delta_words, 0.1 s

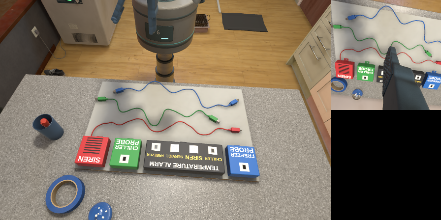R -40 321 485, 0 100 0, 98 0 -20, 90. Base. Camera 1574, 1 85 53, 100 -1 0

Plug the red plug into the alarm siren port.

R right 0 tipaway 1 cw 2 tipright 1 close 40 B500500500
